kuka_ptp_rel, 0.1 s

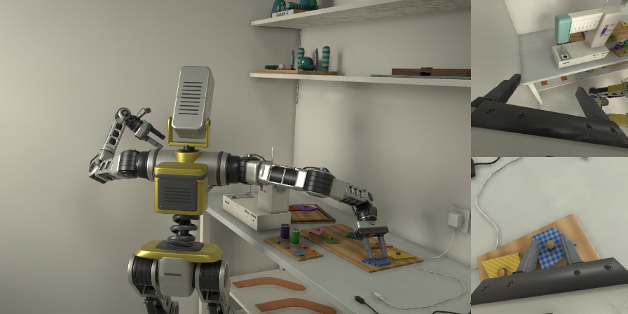R joints 87 129 -107 95 -120 93 129, -27 -684 34, -57 -23 -79, -38 93 0, 43. L joints 63 45 -13 90 -79 99 -46, 489 238 317, 28 -77 -57, -96 -18 -23, 110. Torso joints 320. Base. Camera -1688 -405 646, 98 13 -17, 14 -99 3

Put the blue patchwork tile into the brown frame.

R: PTP_REL {A1 -0.03, A2 -0.14, A3 -0.01, A4 -0.22, A5 0.19, A6 0.07, A7 -0.21}
R: GRIP(3.5)
